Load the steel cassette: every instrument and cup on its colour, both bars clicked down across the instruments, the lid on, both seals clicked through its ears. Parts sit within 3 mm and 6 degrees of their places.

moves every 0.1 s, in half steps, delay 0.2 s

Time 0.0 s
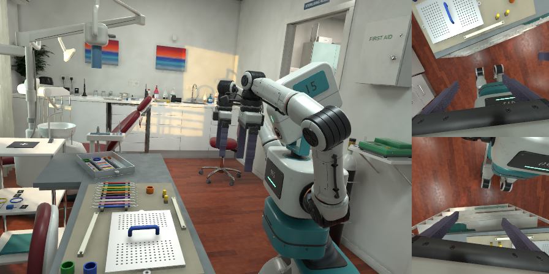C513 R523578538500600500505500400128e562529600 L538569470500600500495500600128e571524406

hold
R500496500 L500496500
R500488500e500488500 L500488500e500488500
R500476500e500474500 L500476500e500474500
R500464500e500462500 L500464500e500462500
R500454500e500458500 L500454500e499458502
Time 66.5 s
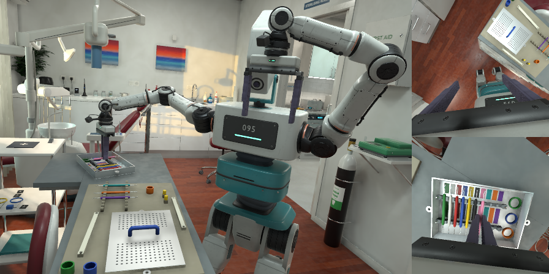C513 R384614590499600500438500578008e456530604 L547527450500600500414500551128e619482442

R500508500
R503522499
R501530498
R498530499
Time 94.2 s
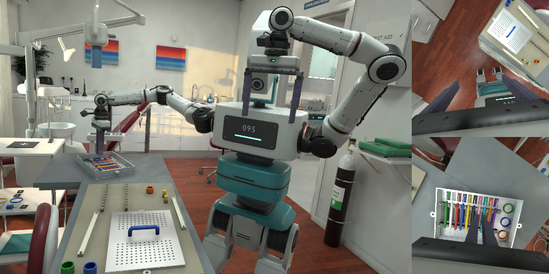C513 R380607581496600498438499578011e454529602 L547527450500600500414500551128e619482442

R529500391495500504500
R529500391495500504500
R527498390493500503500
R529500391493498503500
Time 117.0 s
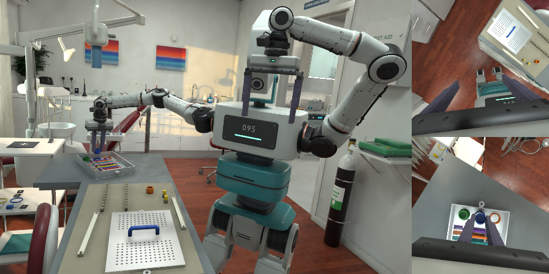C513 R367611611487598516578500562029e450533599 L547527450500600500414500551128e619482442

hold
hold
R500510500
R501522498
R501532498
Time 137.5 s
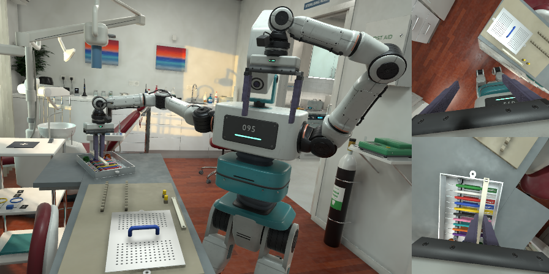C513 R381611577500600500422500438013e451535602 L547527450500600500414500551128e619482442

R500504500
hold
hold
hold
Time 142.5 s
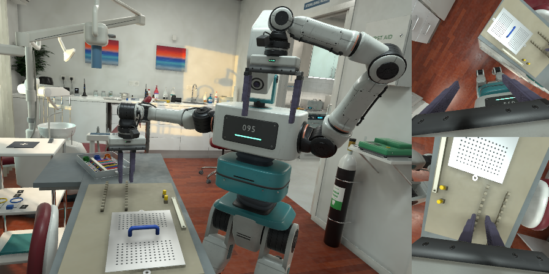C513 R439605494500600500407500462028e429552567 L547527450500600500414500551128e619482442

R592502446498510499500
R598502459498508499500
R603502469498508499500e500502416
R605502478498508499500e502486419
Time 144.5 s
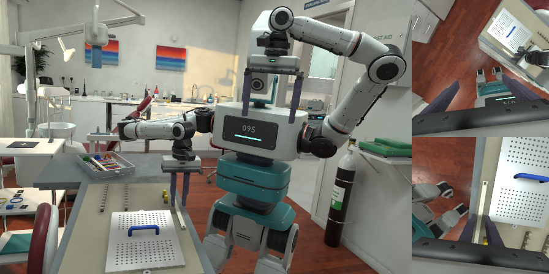C513 R486615480500600500403500475028e429561528 L547527450500600500414500551128e619482442

R501528498
R500520500
R500512500
hold
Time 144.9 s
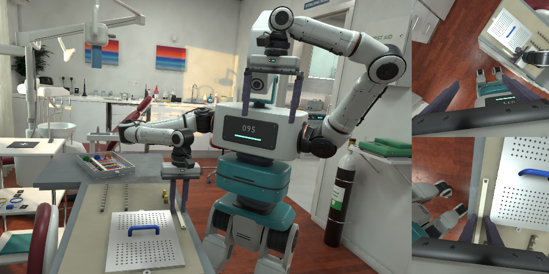C513 R486621480500600500403500475028e430564529 L547527450500600500414500551128e619482442

hold
R500500500500500500472
hold
hold
hold
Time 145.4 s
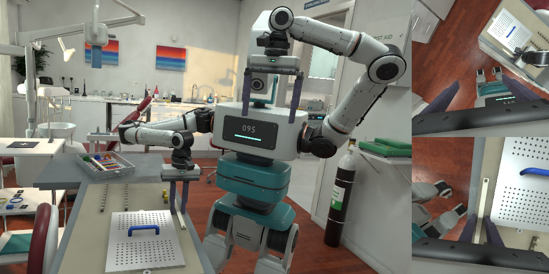C513 R486622480500600500403500475013e430564529 L547527450500600500414500551128e619482442

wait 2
R500498500
R500484500
R497464501
R485442502
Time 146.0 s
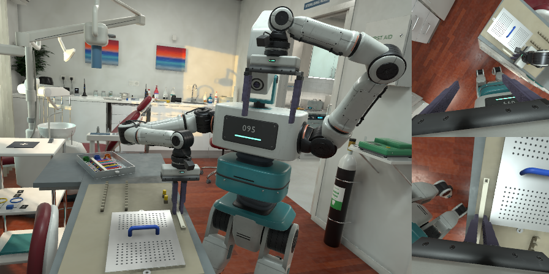C513 R486621480500600500403500475013e430563529 L547527450500600500414500551128e619482442

R464430506502498501500
R432450512502496501500
R405478517500494500500
R393494521500492500500
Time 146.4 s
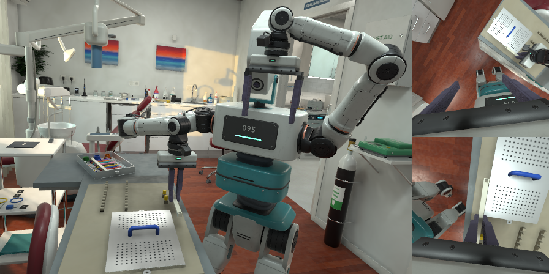C513 R478608481500600500404500473013e427557534 L547527450500600500414500551128e619482442

R393498521502492501500
R396498525501494503500
R398498533499492502500
R402498546499492502500
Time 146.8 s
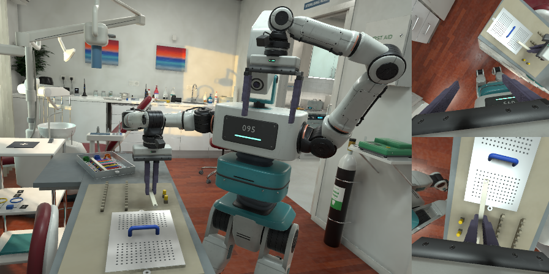C513 R455607486501600500405501468013e427554554 L547527450500600500414500551128e619482442

R407496556501492503500
R417496567501490503500
R429498578500490500500
R441498588500492500500
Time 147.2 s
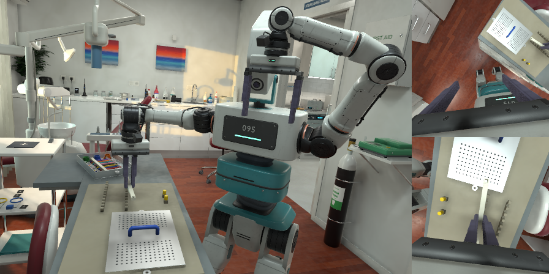C513 R433607500500600500408500461013e431549572 L547527450500600500414500551128e619482442

R449498595502492501500
R456498599502490501500
R460498600502490501500e557470575
R464500602500492500500e560480567
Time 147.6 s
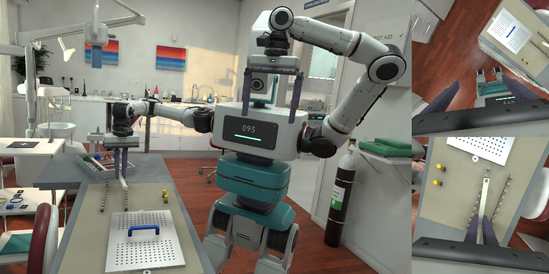C513 R423607518500600500410500455013e441541591 L547527450500600500414500551128e619482442

R462498601500492500500
R462498601502492501500
R462498601502492501500
R462498601502490501500
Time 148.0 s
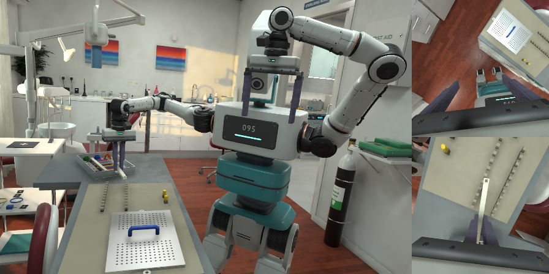C513 R415606540500600499413500450013e454537605 L547527450500600500414500551128e619482442

R462498601502490501500
R461500603502492501500e536496522
R462500604502492501500e531504519
R462498601500492500500e522504514
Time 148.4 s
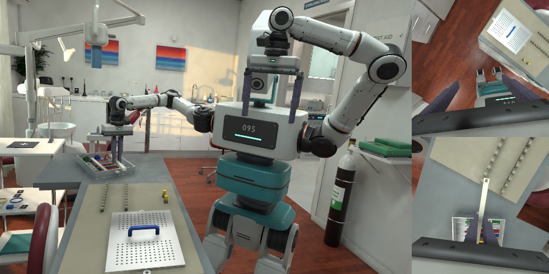C513 R405606565500600499417500444013e464534611 L547527450500600500414500551128e619482442

R463500599502492501500e514502508
R466512590502492501500
R472524572502492501500
R483530543
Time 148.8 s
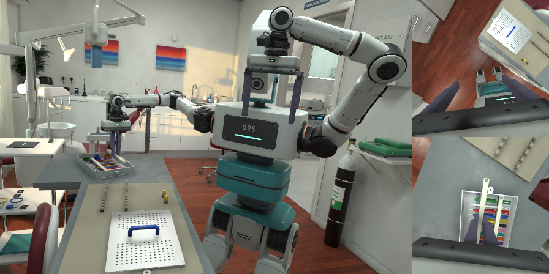C513 R399607584500600499421499439013e468535613 L547527450500600500414500551128e619482442

R492528516
R498518503
R500510500
hold
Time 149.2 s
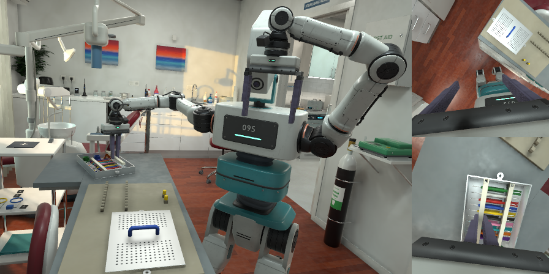C513 R396613590500600500422500438013e468536613 L547527450500600500414500551128e619482442

hold
hold
R501510498
R502520497
R500522496
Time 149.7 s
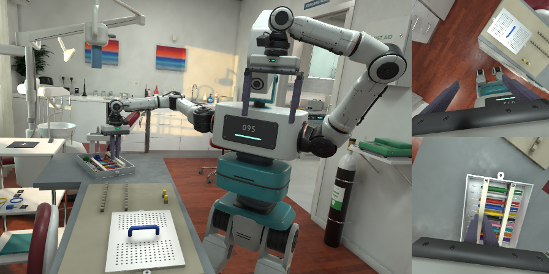C513 R397613590500600500422500438013e468536613 L547527450500600500414500551128e619482442

R499518497
R500514500
R500514500
R500516500
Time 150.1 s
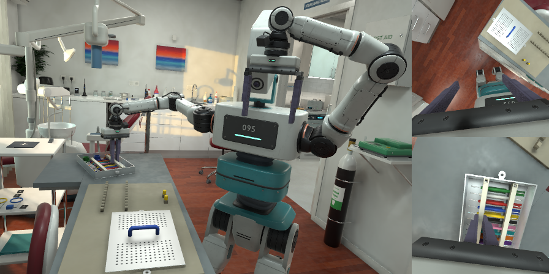C513 R397618589500600500422500438013e467537613 L547527450500600500414500551128e619482442

R500520500
R500526500
R500532500e496514500
hold
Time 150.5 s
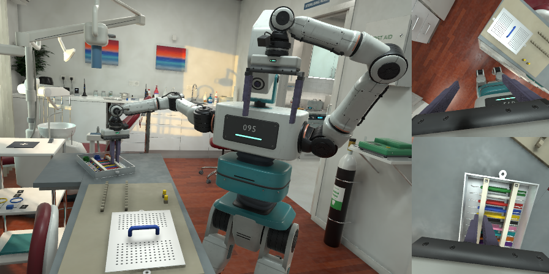C513 R397619589499600500422499438013e467537613 L548527450500600500414500551128e619482442

hold
hold
R500524500
R500516500
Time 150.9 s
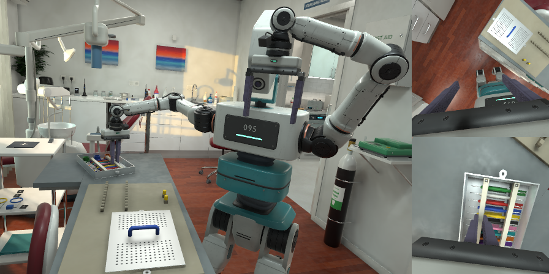C513 R397619590499600500422499438013e467538613 L548527450500600500414500551128e619482441

R501506498
R501500498501500498511
R501498498
hold
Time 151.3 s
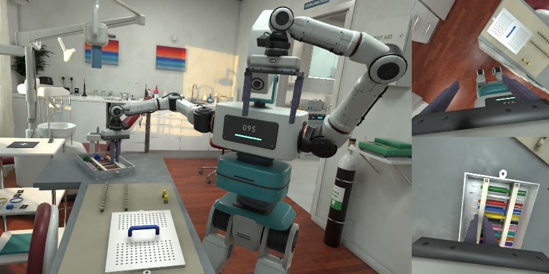C513 R397619590499600500422500438013e467538613 L547527450500600500414500551128e619482442

hold
R499498502
R499484502
R501466498
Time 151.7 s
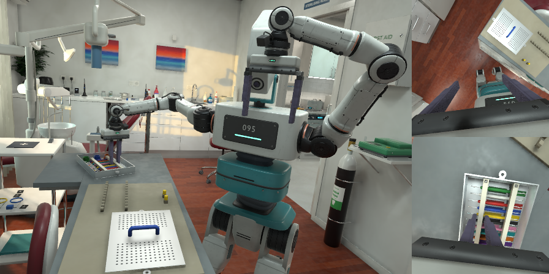C513 R397618589500600500422500438024e467538613 L547527450500600500414500551128e619482442

R508444486500504500500
R515430467500512500500
R529450438500524500500e504492500
R539480414498534499500
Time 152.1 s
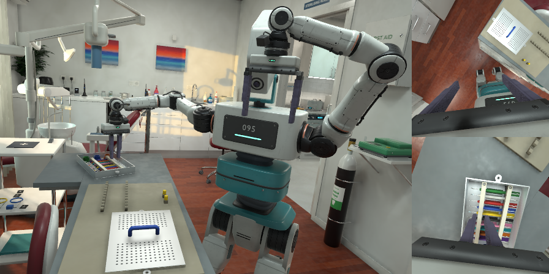C513 R398607586499600500419500441024e468534613 L547527450500600500414500551128e619482442

R543494402498536499500
R544498401498536499511
R544498401498538499500
R544498401498538499500e468506483
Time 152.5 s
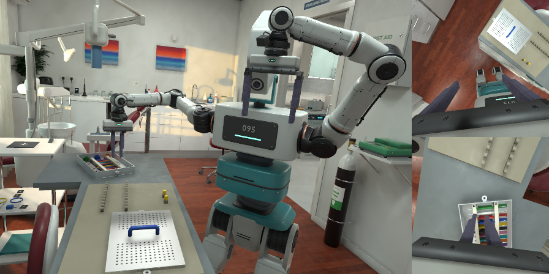C513 R408604563499600500406500467026e467533612 L547527450500600500414500551128e618482442

R544498401498538499500e463510480
R544498401498538499500e453510469
R546498402498538499500e449514464
R546498402498538499500
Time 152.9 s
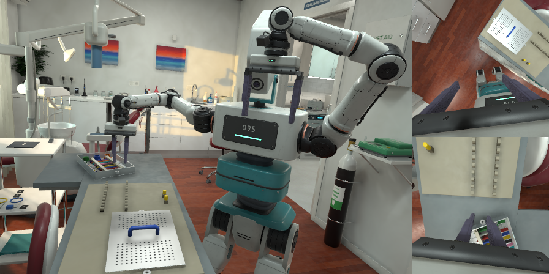C513 R417603545499600501400500492035e458534607 L547527450500600500414500551128e619482442

R543498402498538499500
R543498402498538499500
R544498401498538499500
R545498403500538500500
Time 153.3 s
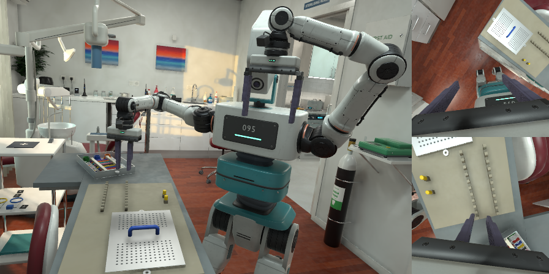C513 R426603523499600500402499520035e445539596 L547527450500600500414500551128e619482442

R545498403500538500500
R544498401498538499500
R544498401498538499500
R543498402500538500500
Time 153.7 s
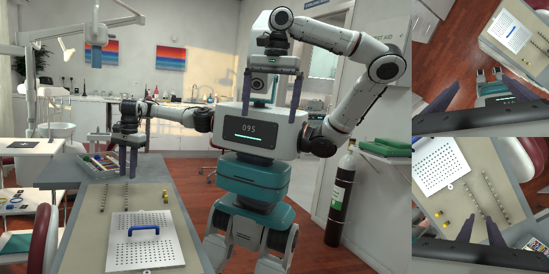C513 R436602502500600500411500546035e432548575 L547527450500600500414500551128e619482442

R543496402500538500500e477526385
R544496401497538501500e487516387
R546498402497538501500e496508392
R545498403498536499500e503492396
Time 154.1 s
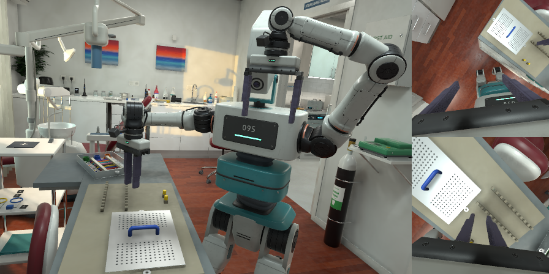C513 R446601480500600500428500570035e426554549 L547527450500600500414500551128e619482442

R543498402498536499500e509478400
R543498402499538502500e518480398
R546496402499538502500e524480402
R545500403498536499500e530478408
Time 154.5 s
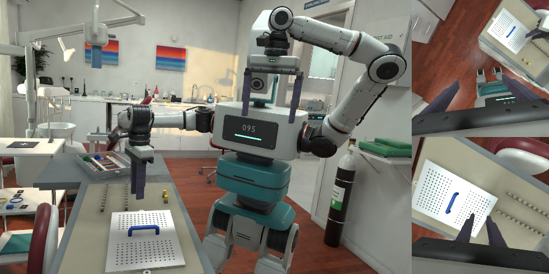C513 R455601459500600501451499587035e429551526 L547527450500600500414500551128e619482442

R539512414498532499500e532486421
R529524429497526501500e530504439
R517528457497516501500
R508528484
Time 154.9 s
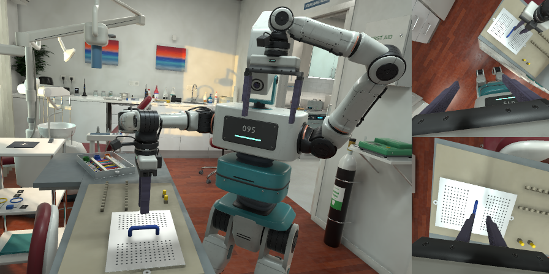C513 R464603440500600501473499596035e436549508 L547527450500600500414500551128e618483442

R501522498498502499500
R500510500
hold
R500502500
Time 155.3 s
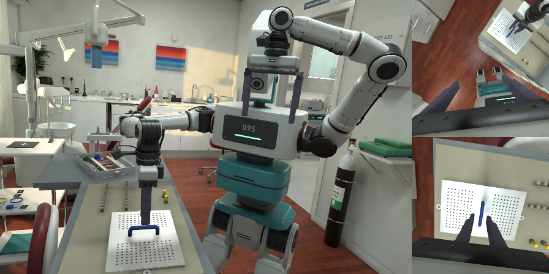C513 R465608438500600500476500597035e437551506 L547527450500600500414500551128e619482442

hold
hold
R498502503
R499508506499498502500
R500520504
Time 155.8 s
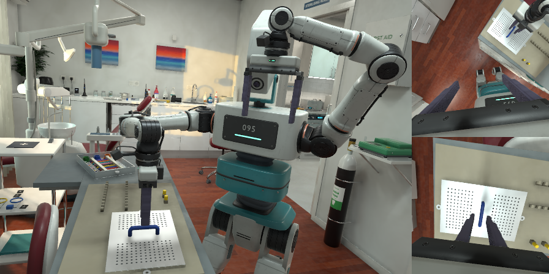C513 R465608438500600500476500597035e436551507 L547527450500600500414500551128e619482442

R499530502500500500500
R500532500
R499526502
R500518500
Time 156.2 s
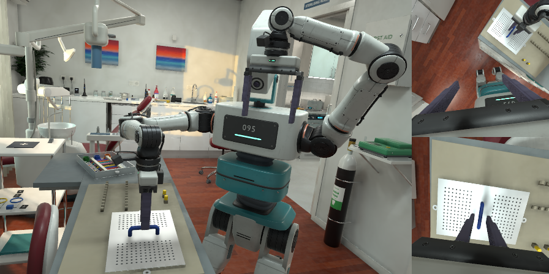C513 R465614439500600500475500597035e436554508 L547527450500600500414500551128e619482442

R500510500
hold
hold
R500500500500500500465
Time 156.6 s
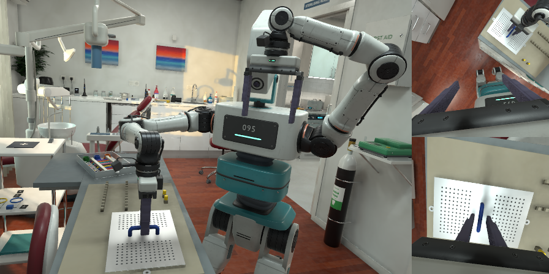C513 R465616439500600500475500597035e436555508 L547527450500600500414500551128e619482442

hold
hold
hold
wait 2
R500496500
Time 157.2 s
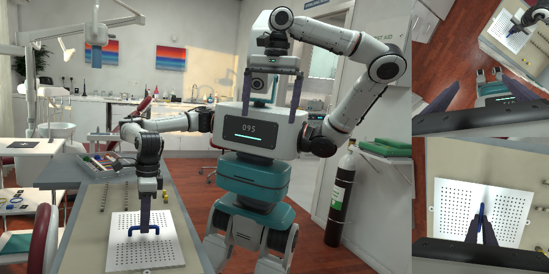C513 R465616439500600500475500597012e436555508 L547527450500600500414500551128e619482442

R500482500
R499464502
R493436515
R488422535500498500500
R476442565500494500500
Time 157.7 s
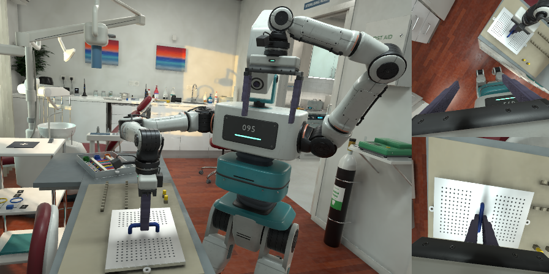C513 R464609440500600500475500597012e435552509 L547527450500600500414500551128e619482442

R466474590500492500500
R462492601500492500500
R461494603501492498500
R462494604503492499500
